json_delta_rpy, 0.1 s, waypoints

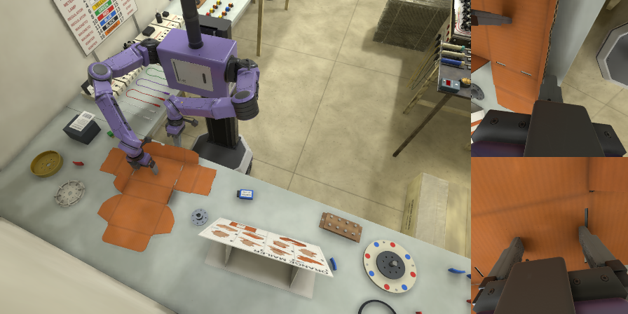R 557 -86 15, 1 0 -100, 10 -100 0, 94. L 411 23 68, 35 3 -94, -93 -10 -35, 0. Base. Camera 968 559 1105, -48 -21 -85, -35 94 -3

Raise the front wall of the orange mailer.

{"right": {"position": {"x": -0.7, "y": -1.2, "z": -10.1}, "rotation": {"roll": 0.3, "pitch": 0.7, "yaw": 0.3}}, "left": {"position": {"x": 34.6, "y": 3.7, "z": 2.9}, "rotation": {"roll": -0.3, "pitch": 3.5, "yaw": 0.2}}, "base": {"forward": 0.2, "left": 0.0, "turn_left": 0.0}}
